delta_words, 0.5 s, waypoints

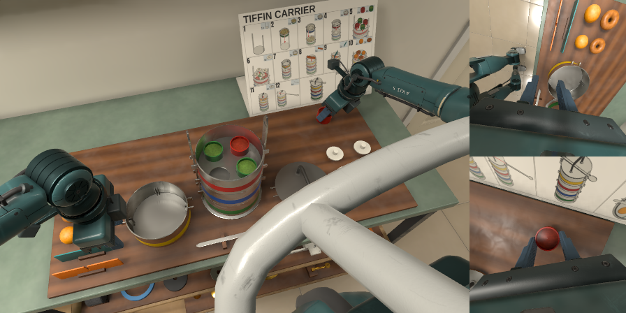R 267 703 624, -21 95 22, 74 0 68, 44. L -232 553 200, 1 100 1, -23 0 97, 36. Base. Camera 748, -1 83 55, 100 2 0

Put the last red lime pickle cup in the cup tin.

R left 98 up 106 near 64 ccw 30 close 8 L right 0 B500500500
